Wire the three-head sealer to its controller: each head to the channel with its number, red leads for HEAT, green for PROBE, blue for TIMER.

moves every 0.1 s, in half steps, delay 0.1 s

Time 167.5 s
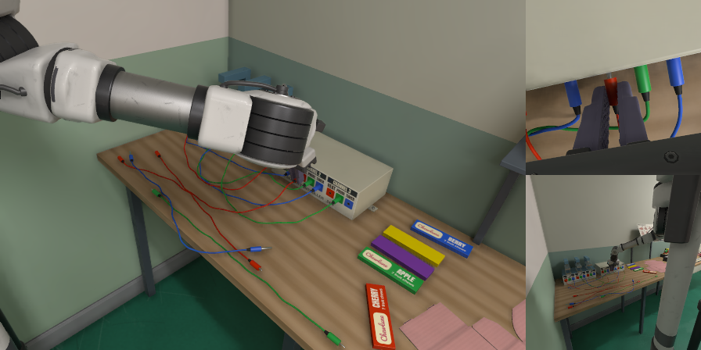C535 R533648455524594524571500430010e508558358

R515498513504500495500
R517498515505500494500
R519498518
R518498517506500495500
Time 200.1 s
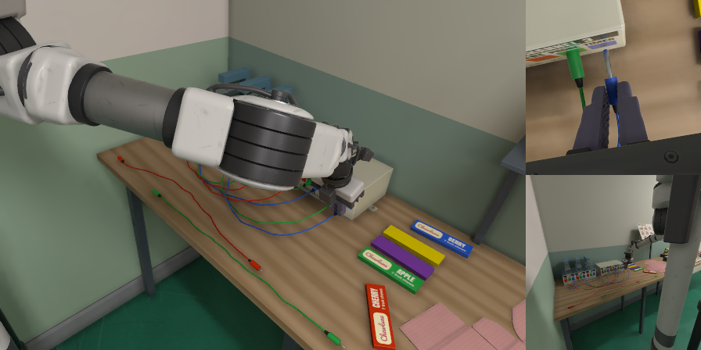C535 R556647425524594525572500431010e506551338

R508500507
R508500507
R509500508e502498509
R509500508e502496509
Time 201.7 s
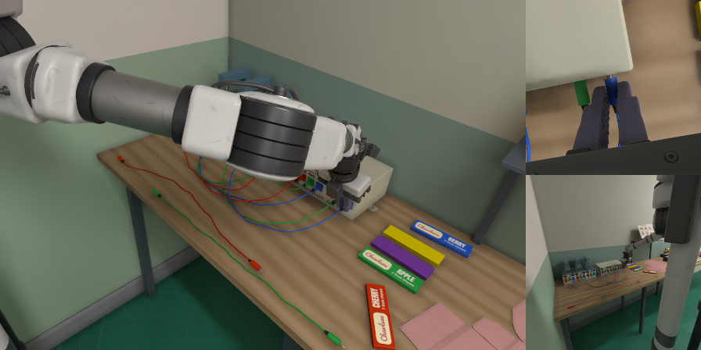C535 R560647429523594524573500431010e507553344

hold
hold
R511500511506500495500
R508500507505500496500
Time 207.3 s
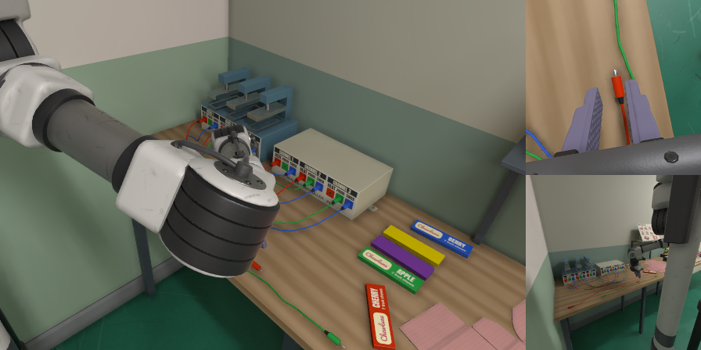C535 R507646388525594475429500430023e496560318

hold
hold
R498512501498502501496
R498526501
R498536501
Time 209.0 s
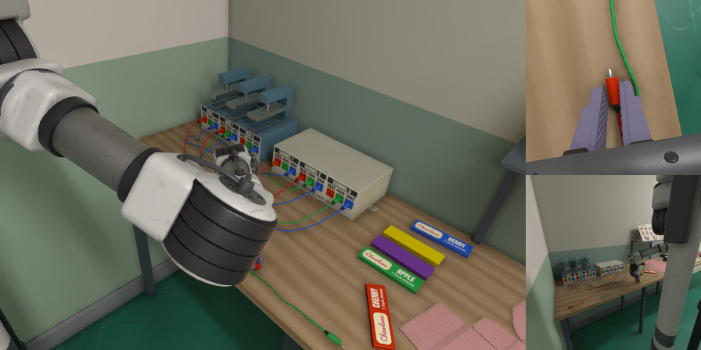C535 R506656388524594475428499430013e496566320

hold
hold
R500488500
R501474502
R505462506500494500500
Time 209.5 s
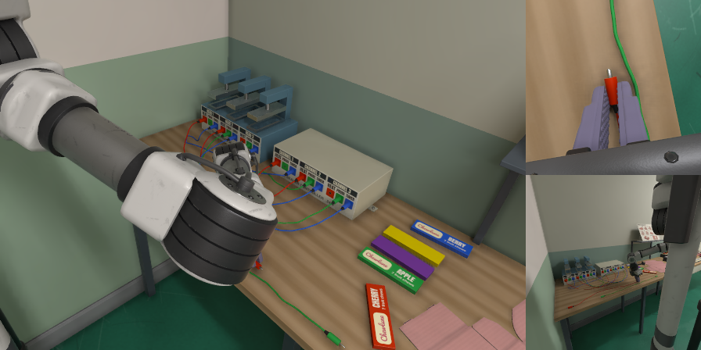C535 R506655388524594475429499430010e496565320

R511456511500488500500
R519462521499480498500e514466512
R526472531499472498500e518464517
R532476536500466500500
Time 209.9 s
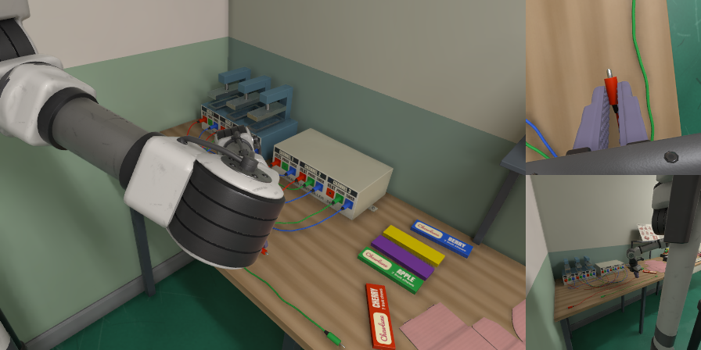C535 R509647391527593477437500422010e497560320

R534476537500464500500
R534478537502462499500
R534480537502462499500
R534484537500462500500e509476516
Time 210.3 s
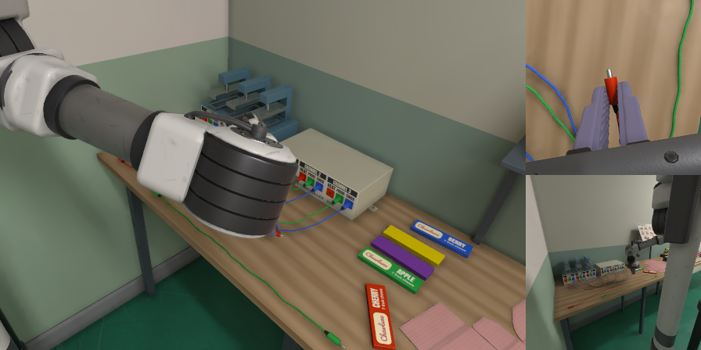C535 R517642399532594486460500408010e500554324

R533488540500464500500e511476521
R533492540500464500500e510478520
R532494538500464500500e509480518
R531496537500462500500
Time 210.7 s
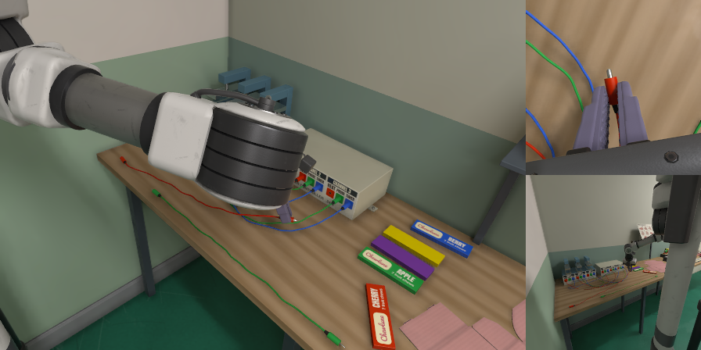C535 R524640408535594495487499401010e502549328

R531500537502462499500
R532500538502464499500
R532500538500464500500
R532500538500462500500
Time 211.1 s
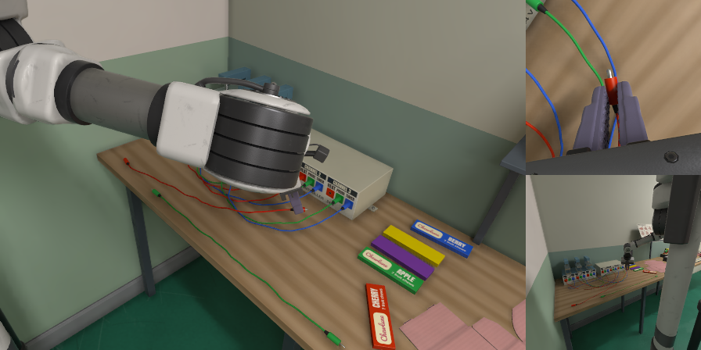C535 R531639416535594505514500401010e504546331

R531502537500462500500e507486520
R529502538500464500500
R529504538500464500500
R530504540502462499500
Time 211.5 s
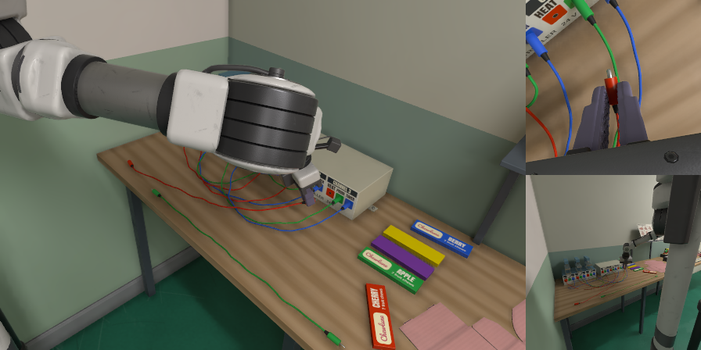C535 R536640423532594513538500407010e505544336

R531504537502462499500
R528504537500464500500
R527508535500468500500e508502530
R525518529500476500500
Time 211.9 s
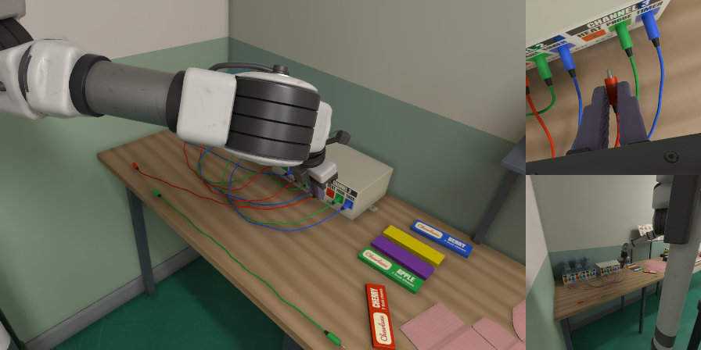C535 R544641432527594523564500423010e507545340

R521528524500484500500
R516530518500492500500
R510524510
R504514505
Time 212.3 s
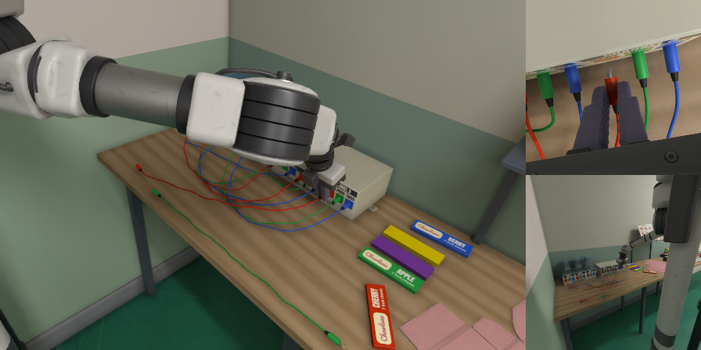C535 R548647437524594525572500430010e508549346

hold
R500500500
hold
R500500500500498500500
R504500502
R505498504500498500500
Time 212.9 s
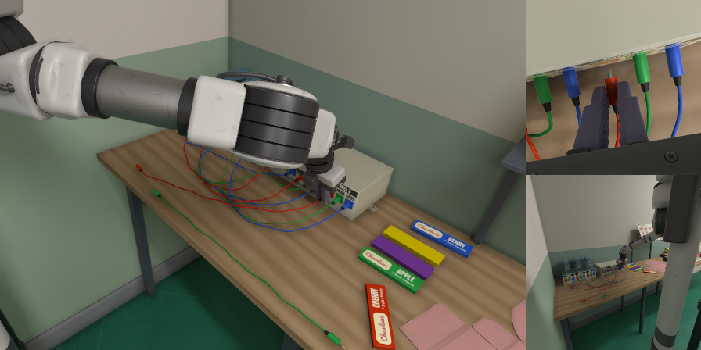C535 R548648437524594525572500430010e508550347

R506498505
R508500507
R506500508
R506500508
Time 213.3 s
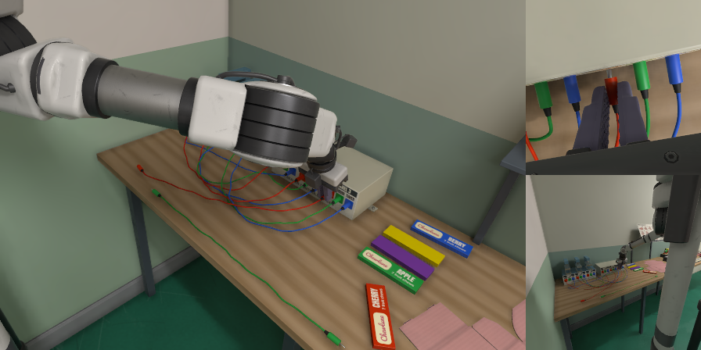C535 R549647438524594525572500431010e508551348

R510500510502500499500
R513500513503500498500
R517500515504500495500
R517500515e500498507
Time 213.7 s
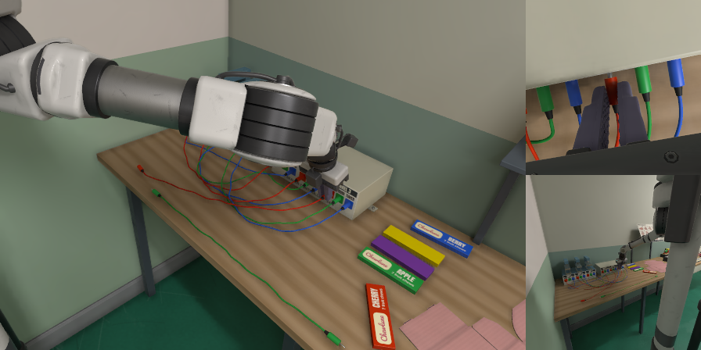C535 R550647439523594525572501431010e508551349

R519500518505500494500e503500513
R520500520
hold
hold
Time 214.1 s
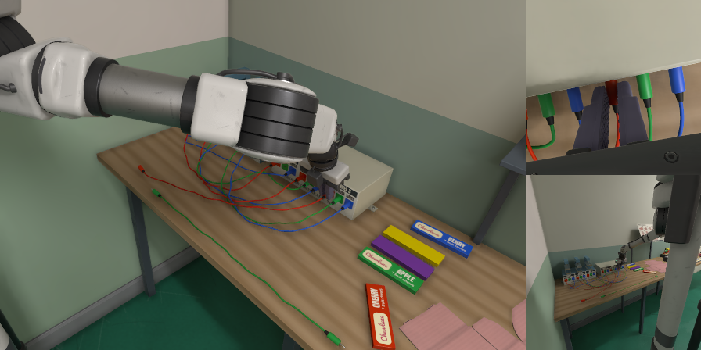C535 R551647440524594525572500431010e508551350

R508500507503500498500
R499500498502500499500
R498500497
hold
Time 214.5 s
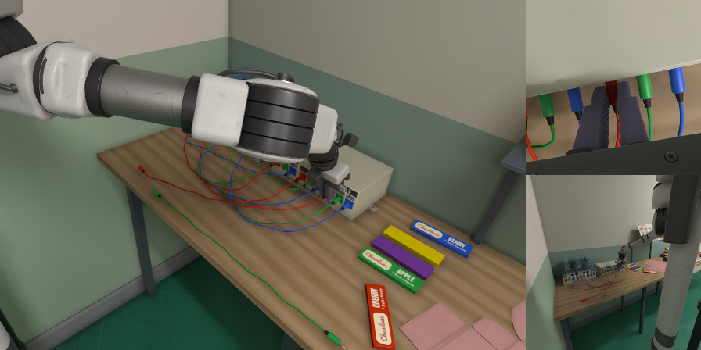C535 R551647440524594525572500431010e508551350

hold
R500498500
hold
hold
hold
R500500500
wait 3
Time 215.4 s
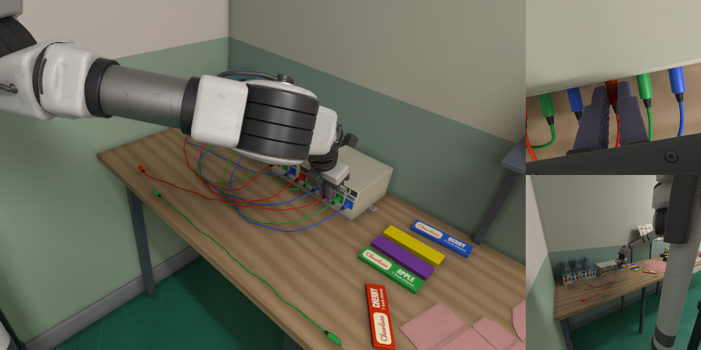C535 R551647440524594526572500431010e508551350

R500500500500500500510
R500500500500500500507
hold
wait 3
R499498498
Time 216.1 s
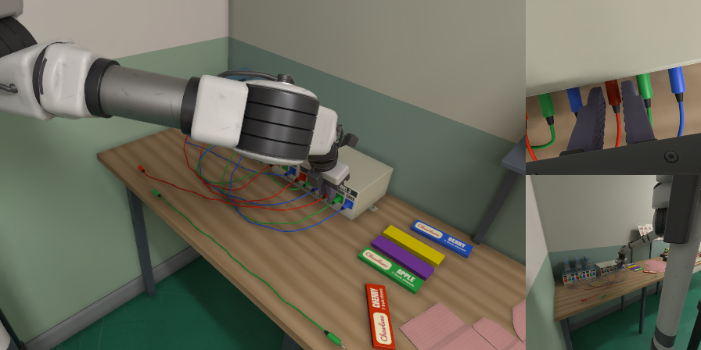C535 R551647440524594526572500431017e508551350

R496488495
R490476493500498500506
R477466493500494500500
R460464498500490500500
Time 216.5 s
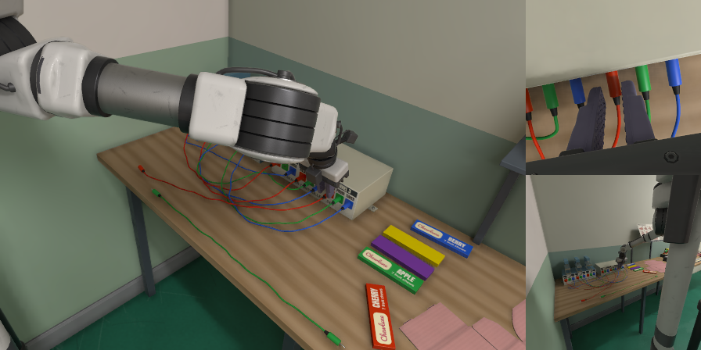C535 R549644439524593526573500432017e508549348

R442476509500484500500e499474488
R425490520498476501500e502480499
R407498526498470501500e501492504
R399500529500466500500e502496503
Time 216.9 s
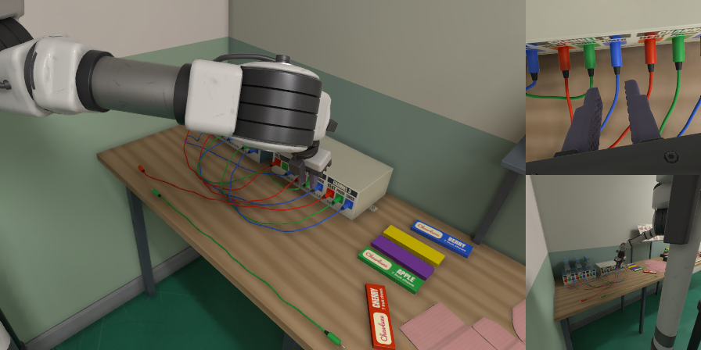C535 R535640441520594529582500443023e508544345

R395500530500466500500e502494509
R392498530500466500500e503494518
R392500530501466502500e503500520
R392500530500464503500e505502526
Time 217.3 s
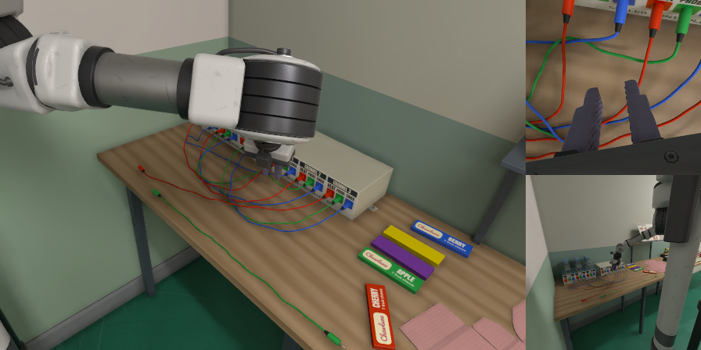C535 R512639448513594533594500466023e508543347

R394500529498464501500e504504535
R392500530500466500500e506504541
R391502528500466500500e504504548
R394500529500464500500e504502555
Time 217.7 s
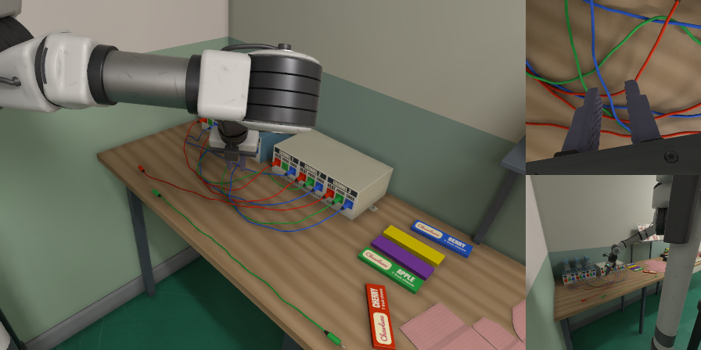C535 R492639453504594535599500488023e509544354

R394502529500464500500e501510557
R394504529501466502500e499514558
R394506529501466502500e495514569
R391510528498466501500
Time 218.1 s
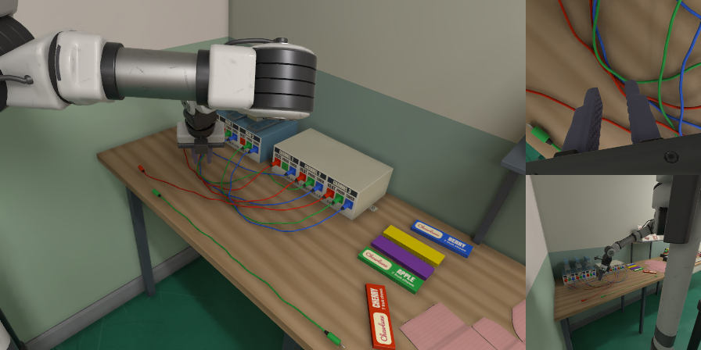C535 R466640460494594535599500517023e510546367

R392512527500466500500
R394512526500466500500
R397514526500466500500e477518585
R401516525500468500500e475516582
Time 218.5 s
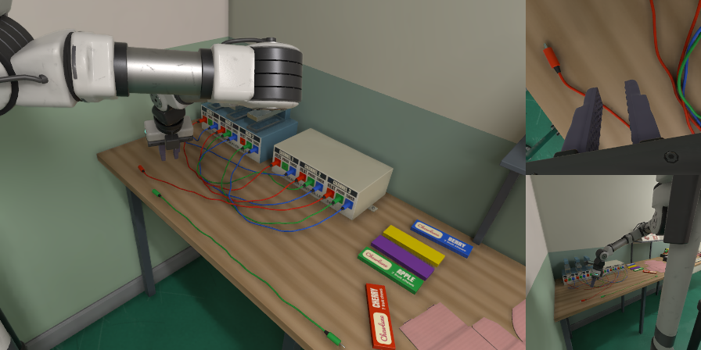C535 R446642465486594532592500539023e507550383

R416514522500472500500e474518571
R434512516500478500500e477514555
R456506511501486502500
R475504507501492502500
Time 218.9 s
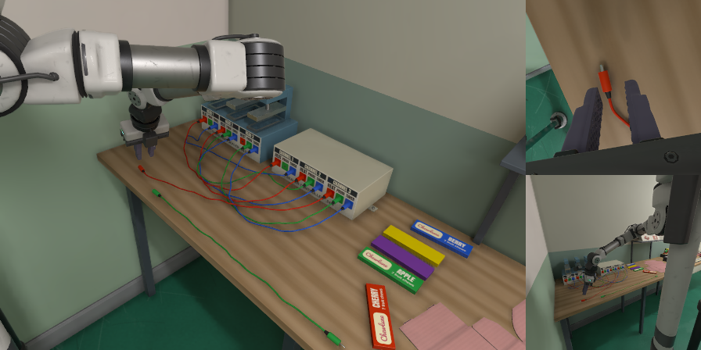C535 R428645470480594528582500557023e502553399

R490502503
hold
hold
R500512497
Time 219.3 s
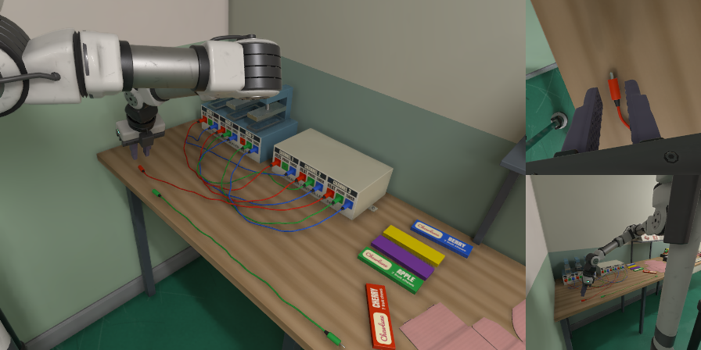C535 R424646471479594528580500560023e500554401

R499528496
R499538496500502500500
R500540497
R500534497
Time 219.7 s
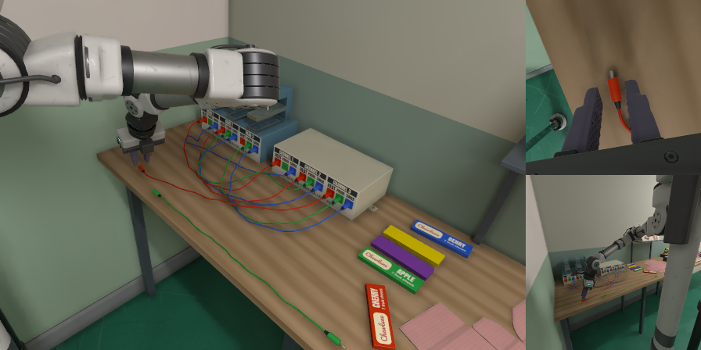C535 R424652470479594528581500559023e500558401

R500528497
R500516500
hold
R500500500
